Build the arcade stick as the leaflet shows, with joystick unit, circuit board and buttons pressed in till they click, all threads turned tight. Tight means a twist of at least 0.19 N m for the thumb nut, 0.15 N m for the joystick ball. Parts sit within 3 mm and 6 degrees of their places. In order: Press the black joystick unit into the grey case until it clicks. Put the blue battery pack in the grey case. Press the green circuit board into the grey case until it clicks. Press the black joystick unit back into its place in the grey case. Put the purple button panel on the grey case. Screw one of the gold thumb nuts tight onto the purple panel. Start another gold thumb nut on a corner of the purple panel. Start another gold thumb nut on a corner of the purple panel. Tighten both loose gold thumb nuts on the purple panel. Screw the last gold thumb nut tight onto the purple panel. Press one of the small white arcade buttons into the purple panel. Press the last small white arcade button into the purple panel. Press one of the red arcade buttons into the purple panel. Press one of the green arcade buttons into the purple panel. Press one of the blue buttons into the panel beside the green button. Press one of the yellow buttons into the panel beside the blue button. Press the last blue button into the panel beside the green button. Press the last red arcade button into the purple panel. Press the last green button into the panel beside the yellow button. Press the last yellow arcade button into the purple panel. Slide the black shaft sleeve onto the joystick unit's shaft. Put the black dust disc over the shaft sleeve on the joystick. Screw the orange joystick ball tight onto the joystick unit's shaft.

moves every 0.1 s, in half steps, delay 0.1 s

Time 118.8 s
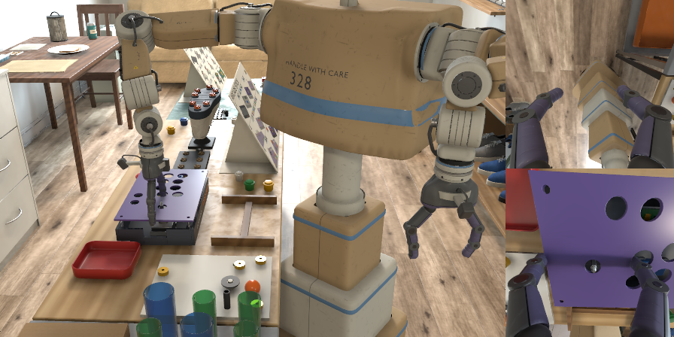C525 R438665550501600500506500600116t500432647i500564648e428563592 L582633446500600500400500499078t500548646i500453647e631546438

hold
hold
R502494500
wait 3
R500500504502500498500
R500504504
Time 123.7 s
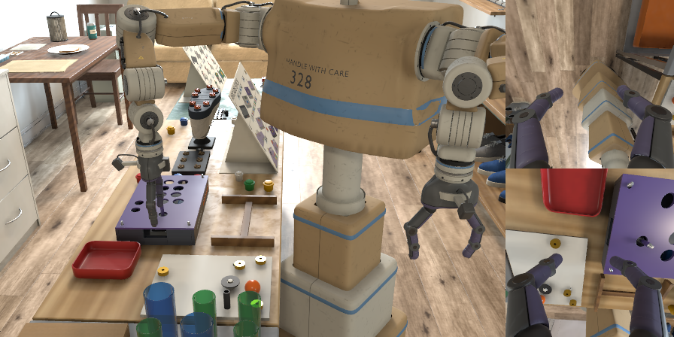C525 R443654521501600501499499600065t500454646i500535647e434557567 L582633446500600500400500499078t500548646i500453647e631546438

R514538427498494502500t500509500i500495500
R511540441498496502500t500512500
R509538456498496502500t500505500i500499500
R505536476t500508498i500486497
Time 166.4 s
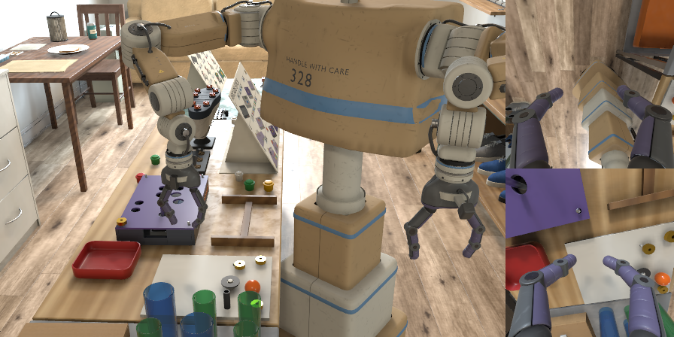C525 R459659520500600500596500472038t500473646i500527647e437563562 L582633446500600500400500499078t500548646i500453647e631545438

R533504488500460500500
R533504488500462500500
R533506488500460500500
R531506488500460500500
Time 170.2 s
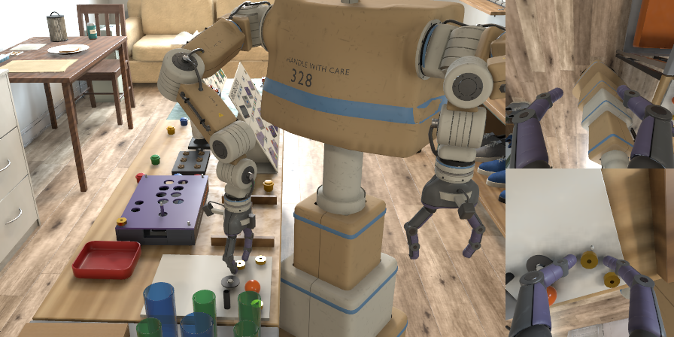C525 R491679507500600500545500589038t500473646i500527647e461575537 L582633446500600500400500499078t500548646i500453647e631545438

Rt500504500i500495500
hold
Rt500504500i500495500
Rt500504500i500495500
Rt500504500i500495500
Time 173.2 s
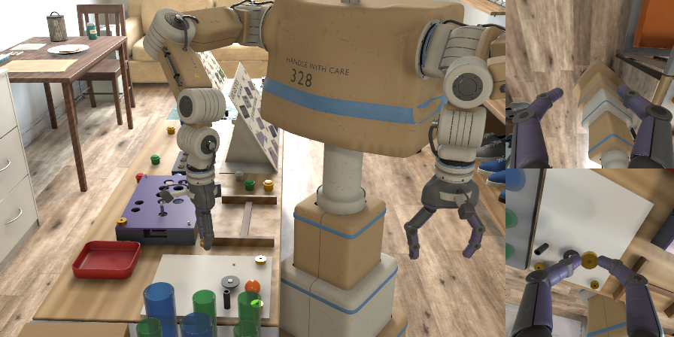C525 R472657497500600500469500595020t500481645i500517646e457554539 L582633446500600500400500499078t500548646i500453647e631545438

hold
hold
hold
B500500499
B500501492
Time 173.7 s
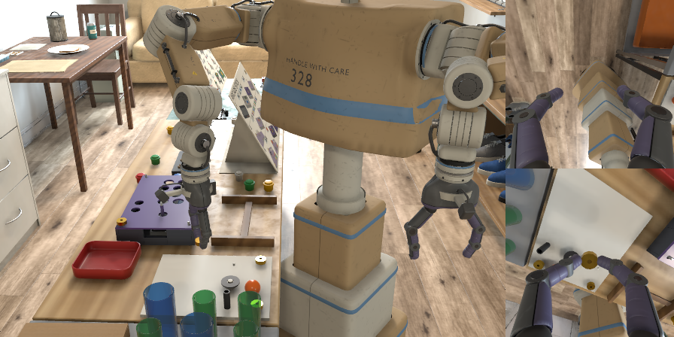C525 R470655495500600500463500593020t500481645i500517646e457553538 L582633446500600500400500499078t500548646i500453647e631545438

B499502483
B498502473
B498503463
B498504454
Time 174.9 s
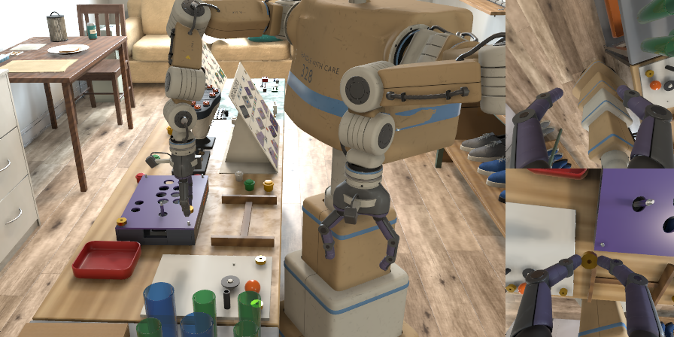C525 R460655534500600500504500600020t500481645i500517646e465553579 L542633443500600500408500540078t500548646i500453647e582545415

B496508414
B496508415
B496507418
B496507420
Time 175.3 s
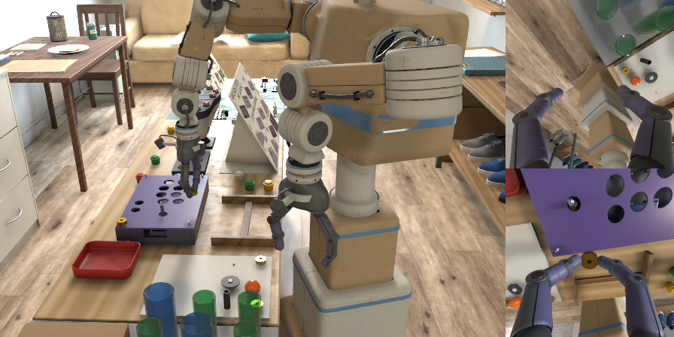C525 R461655557500600500528500596020t500481645i500517646e477553599 L519633449500600500420500561078t500548646i500453647e551545412

B497507427
B497506431
B497505438
B497505444
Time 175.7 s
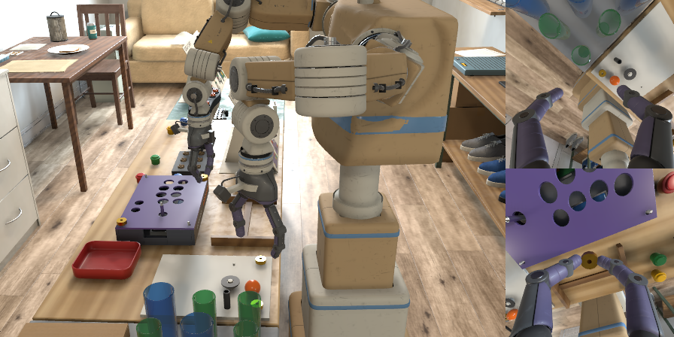C525 R467655577500600500548500588020t500481645i500517646e491553615 L499633459500600500436500576078t500548646i500453647e523545416

B497505453
B498504461
B499502470
B499501479
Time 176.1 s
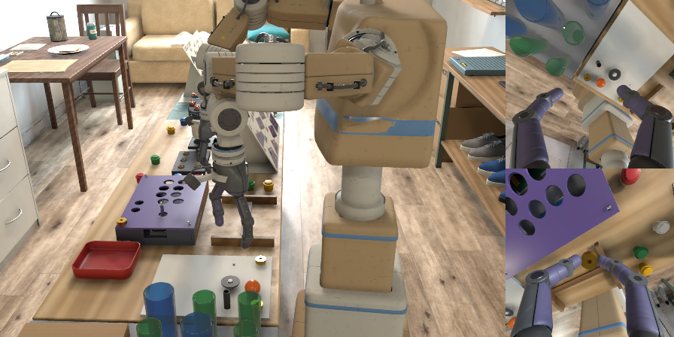C525 R473655589500600500560500580020t500481645i500517646e503553623 L489633468500600500447500585078t500548646i500453647e506545422

B499501490
hold
R504496500
hold
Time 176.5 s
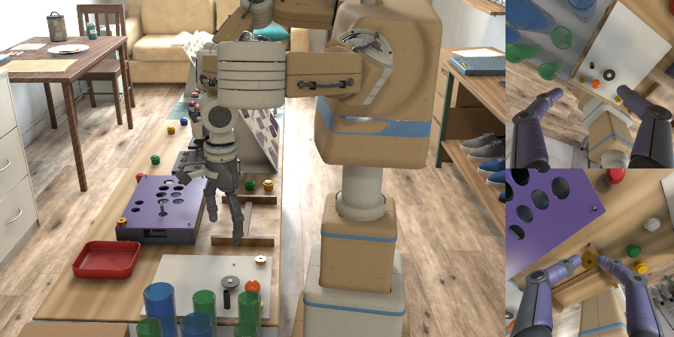C525 R475655592500600500563500577020t500481645i500517646e506553625 L486633471500600500451500587078t500548646i500453647e501545424

hold
R502498504
R493496512500494500500
R481494521500486500500
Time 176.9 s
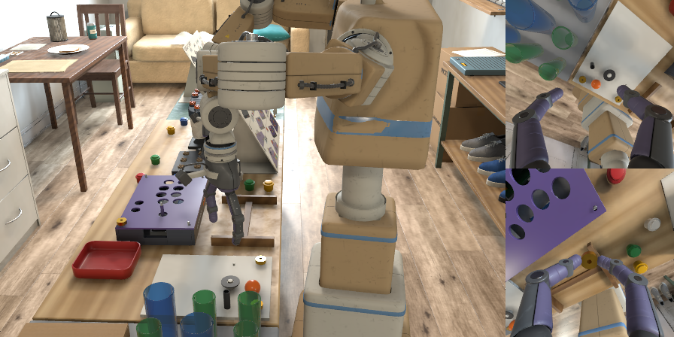C525 R475655593500600500563500578020t500481645i500517646e506553625 L486633470500600500450500587078t500548646i500453647e502545424

R470494530500480500500e498512506
R466494538500476502500
R466496540500476502500
R468494536500478502500e500514498
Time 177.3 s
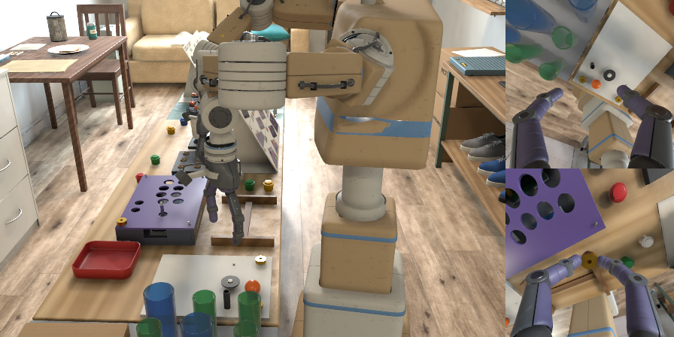C525 R469655598501600500553500585020t500481645i500517646e506554626 L486633470500600500450500587078t500548646i500453647e502545424

R474494529500482500500e498518494
R483496523500486500500e500514492
R491496514e498506492
Re498506496
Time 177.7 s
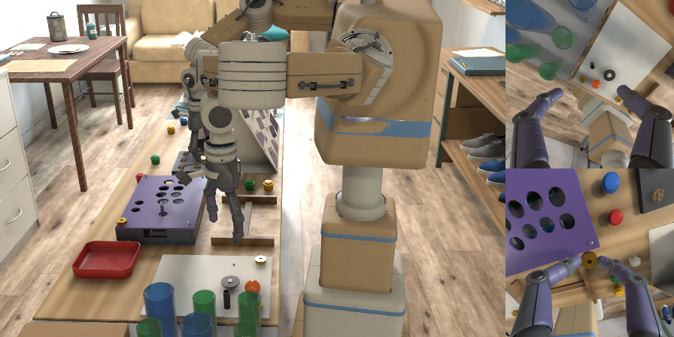C525 R463654604501600500540500591020t500481645i500517646e506556626 L486633470500600500450500587078t500548646i500453647e502545424

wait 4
R504498502
hold
hold
R504522504
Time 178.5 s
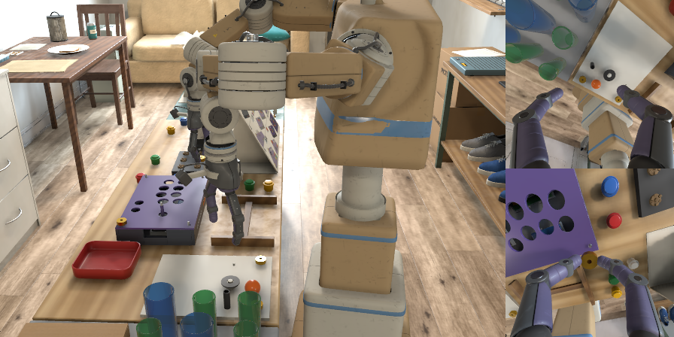C525 R462654605500600500540500592020t500481645i500517646e506556626 L486633470500600500450500587078t500548646i500453647e502545424

R504546506e498548492
R504550504e503550490
R504536502500500502500e501536490
R504520500
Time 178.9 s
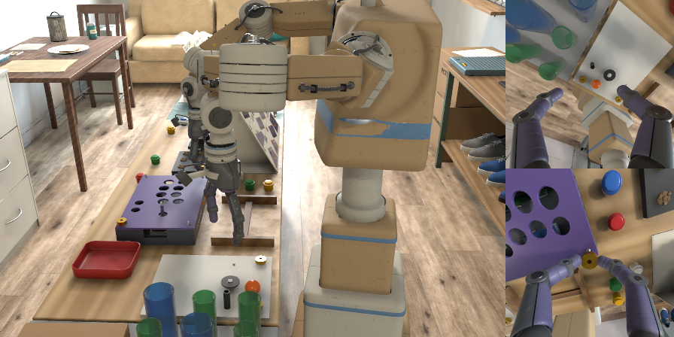C525 R462662605501600500540500592020t500481645i500517646e506563625 L486633470500600500451500587078t500548646i500453647e502546424

R504512502
R504510502
R502506500
R504504502
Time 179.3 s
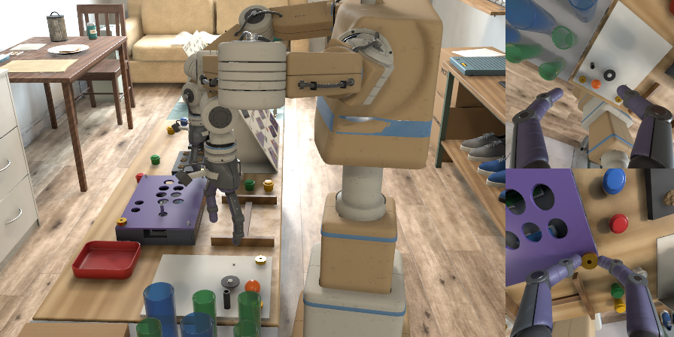C525 R462666605500600500540500592020t500481645i500517646e506566624 L486633470500600500450500587078t500548646i500453647e502545424

R504500502
hold
hold
R504498502
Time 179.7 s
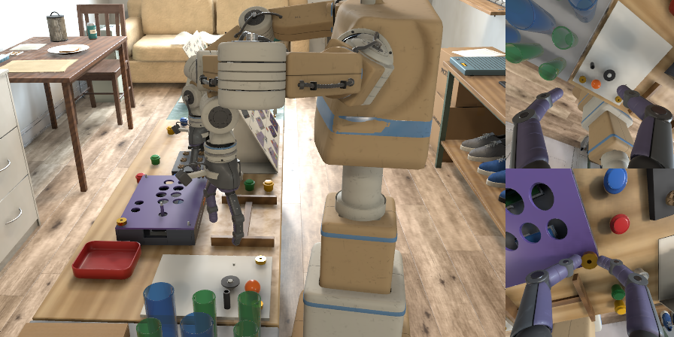C525 R462667605500600500540500592020t500481645i500517646e506567624 L486633470500600500450500587078t500548646i500453647e502545424

R504502502
R504504502t500513495i500483494
R504502502500506500500
R504500502500544500500e500524494
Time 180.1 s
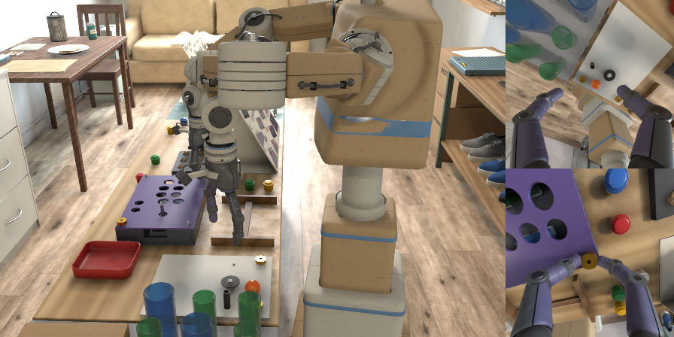C525 R462667605500600500540500592020t500481645i500517646e506567624 L486633470500600500450500587078t500548646i500453647e502545424

R504500502500586498500
R506502502500608498500
R506502502500612500500
R506500502500614500500
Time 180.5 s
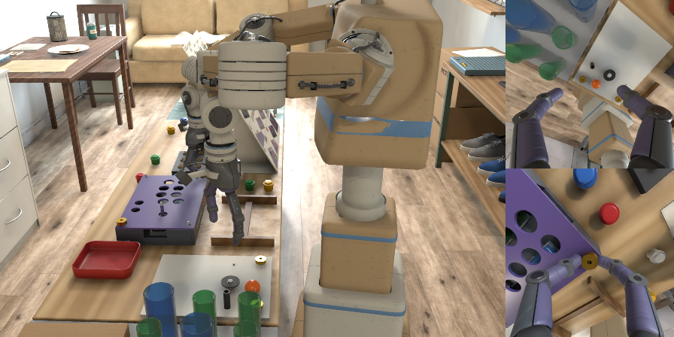C525 R462667605500600500579500562020t500481645i500517646e506571623 L486633470500600500450500587078t500548646i500453647e501545424

R504500500500614500500
R504500500500612500500
R504500500500614500500
R504500500500612500500
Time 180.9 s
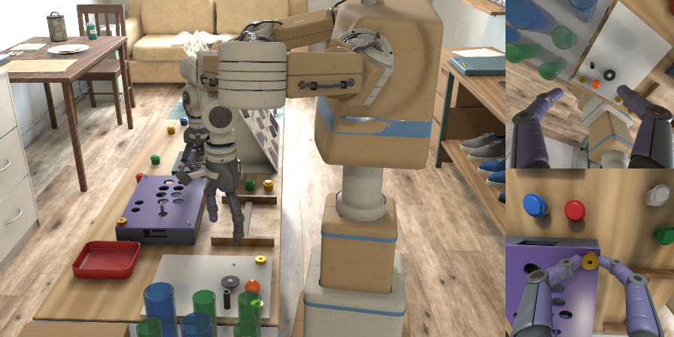C525 R462667605500600500597500475020t500482645i500518646e507576623 L486633470500600500450500587078t500548646i500453647e502545424

R504500500500612500500
R502500500500612500500
R502500500500612500500
R502500500500614500500
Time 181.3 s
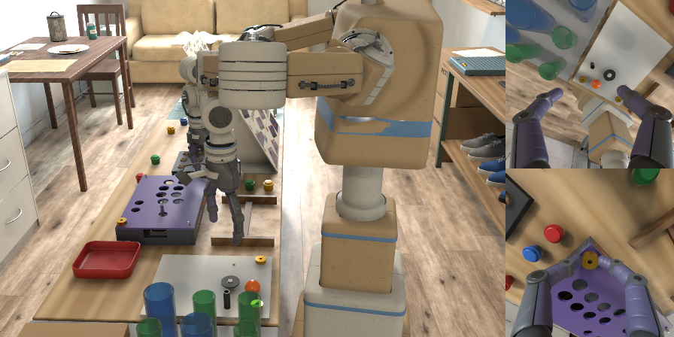C525 R462667605500600500558500419020t500482645i500518646e508578623 L486633470500600500450500587078t500548646i500453647e502545424

R502500502500614500500
R502500502500612500500
R502500502502614500500
R502500502502616500500
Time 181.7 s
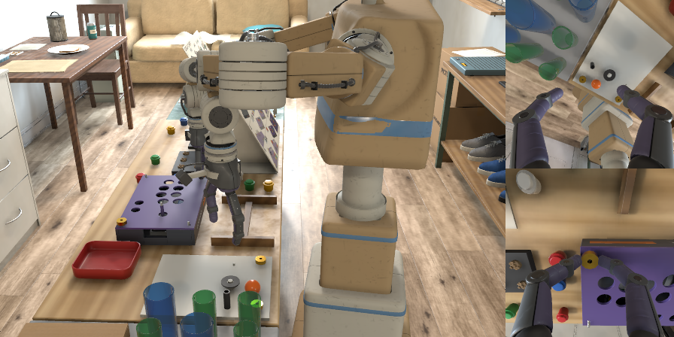C525 R462667605501600500482500402019t500482645i500518646e508580621 L486633470500600500450500587078t500548646i500453647e501545424

R502500502500614502500
R502500504500614502500
R502500504500614502500
R504500504500616500500
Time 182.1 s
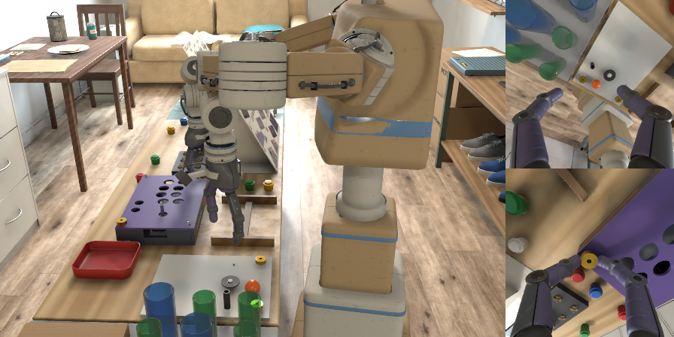C525 R462668605500600500411500454019t500481645i500517646e509583621 L486633470500600500450500587078t500548646i500453647e501545424

R504500504500614500500
R504500504500612500500
R504500504500606500500
R504500504500570500500
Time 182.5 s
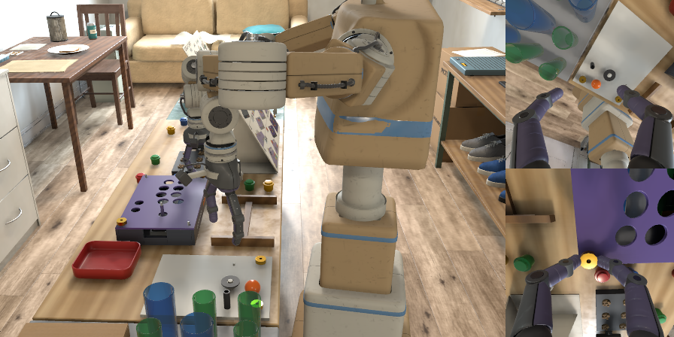C525 R462668605501600499405501531019t500481645i500516646e509584622 L486633470500600500450500587078t500548646i500453647e501545424

R504500502502530502500
hold
R504500504500502500500
hold
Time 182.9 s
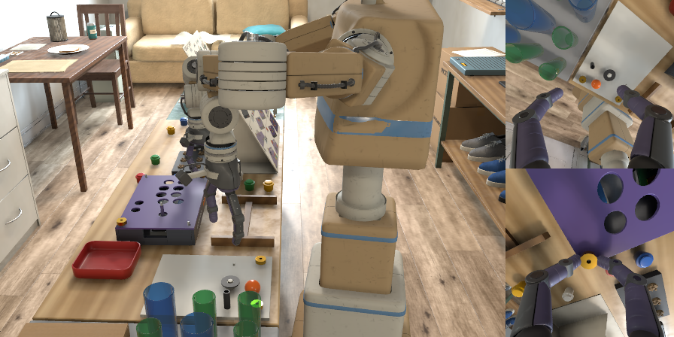C525 R462668605500600500414500551019t500481645i500516646e510585622 L486633470500600500450500587078t500548646i500453647e501545424

hold
Rt500510497i500488496
Rt500503499i500496499
Rt500499500i500501500
R504500502t500497500i500503500
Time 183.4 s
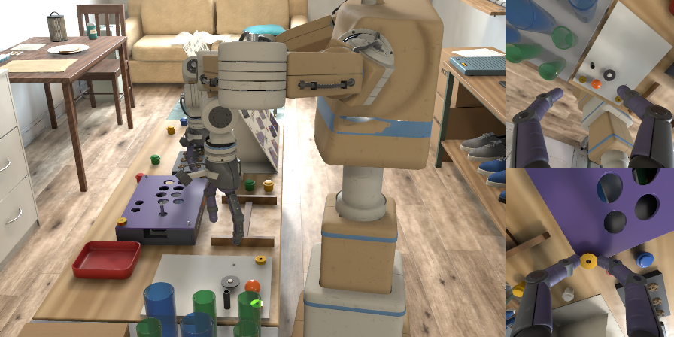C525 R462668605500600500414500551021t500479645i500516646e510584622 L486633470500600500450500587078t500548646i500453647e501545424

Rt500497500i500505500
hold
Ri500502500
Ri500503500
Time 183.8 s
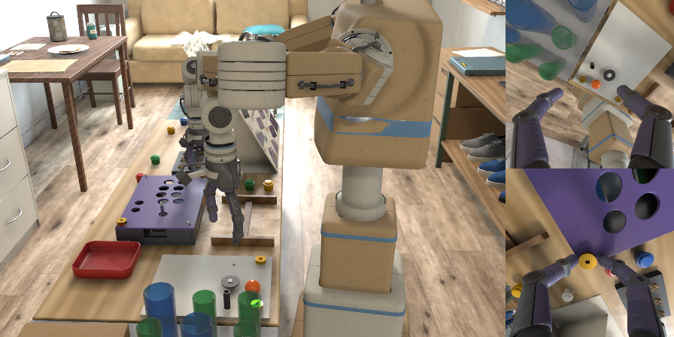C525 R461668605500600500414500552028t500476646i500521646e510585622 L486633470500600500450500587078t500548646i500453647e502545424

R506494502i500503500
R504482502
R502468500500500502500t500499500e492472506
R504460500e485458509
R510462503e487458513
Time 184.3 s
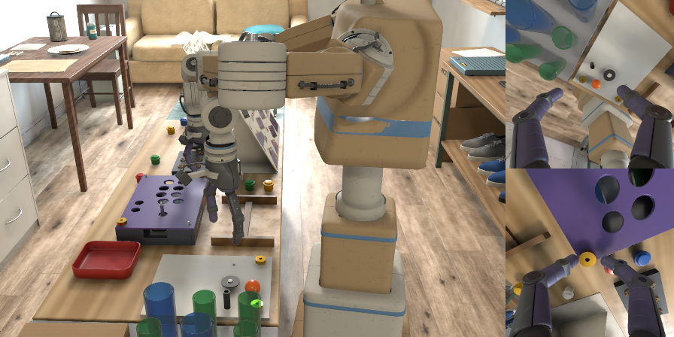C525 R461665605499600500414500551031t500476645i500524646e509583623 L486633470500600500450500587078t500548646i500453647e502545424

R510476503
hold
hold
hold
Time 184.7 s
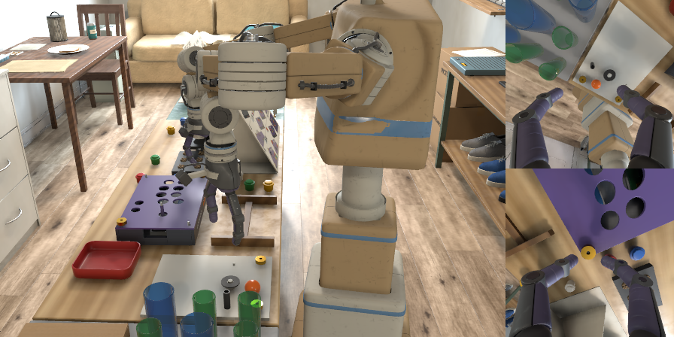C525 R462661605500600500414500552032t500475646i500524646e508578626 L486633470500600500450500587078t500548646i500453647e502545424

R520492503500494500500e499490518 L508508500500484500500t500495500i500506500
R540490506500488500500e505490546 L512518501500470500500t500489500i500512500
R559488511500482498500e514488565 L514522501500462500500i500512500
R571486516498478498500e518490569 L514522501500462500500t500489500i500512500
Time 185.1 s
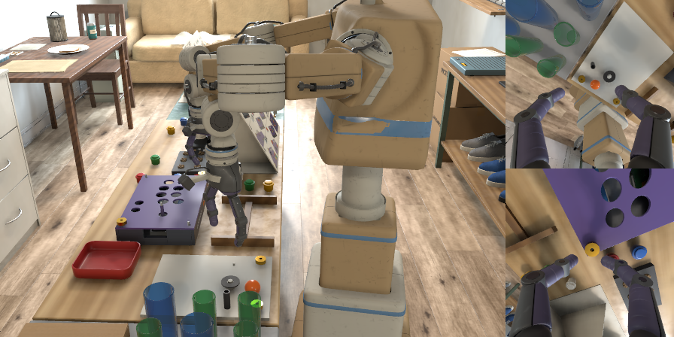C525 R466660606499600500412499547032t500475646i500524646e510576635 L487636470500600500439500579063t500540646i500460647e501547424

R583484523498474500500e524482577 L514522501500462502500t500492500i500507500
R591482527500470500500e528472576 L514522503500462502500t500495499i500507499
R596480534500468498500e528458570 L514522501500462500500t500496500i500504500
R596480542500468498500e530446566 L514524501500462500500t500495499i500507499
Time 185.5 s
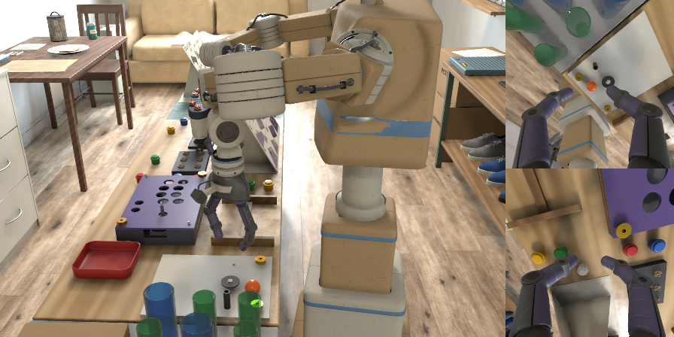C525 R481657610499600500405499531032t500475646i500524646e514573648 L489640470500600500422500562046t500531646i500469646e501549424

R593480547498468498500e536444564 L512524501500462500500t500488497i500515496
R591478551498468496500e541446560 L512522501500462502500t500497499i500504499
R587478555498466496500e549450559 L512522501500462502500t500502501i500497501
R585478559500466498500e557462559 L514522501500462500500
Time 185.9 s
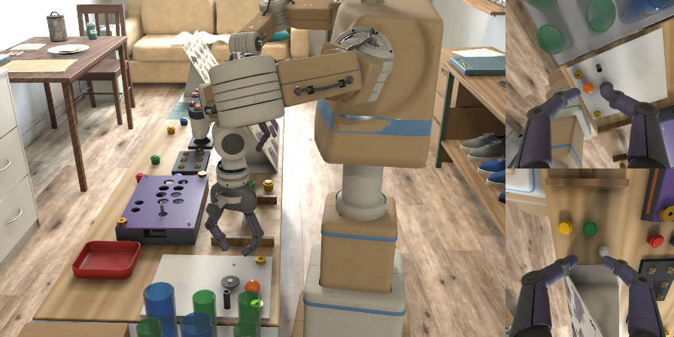C525 R500653619499600500400499508032t500475646i500524646e522561662 L491646470500600500407500538026t500523644i500480644e500552424

R580478565500468498500e569474562 L512520503500464500500
R574480568500468498500 L514522501500464500500
R566480570500468498500 L514524501500462502500
R560482568500472498500 L512524501500462502500e500528498
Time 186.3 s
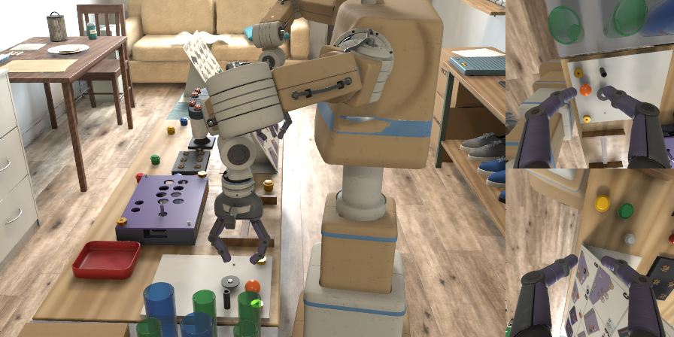C525 R519648634500600500402500482032t500475646i500524646e541555678 L494652470501600500400501508037t500527646i500474646e498556425

R549486557500476500500 L512522499500462500500
R537488548500480500500 L512522499500462500500
R528490540500484498500 L512522501500462500500
R522492531502488498500 L512524499500462500500
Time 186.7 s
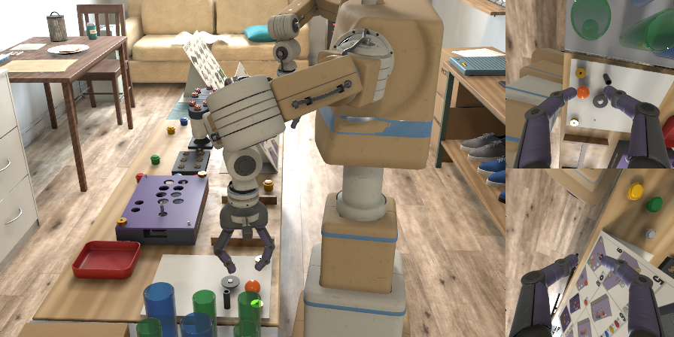C525 R528646645500600499406499465032t500475646i500524646e558556685 L496657470500600499402500480037t500527646i500474646e498561425

R513494519502494500500 L512524499500464502500
L512524499500464502500e504528496
L512524501500462500500e502526496
L514524499502460500500e504520502
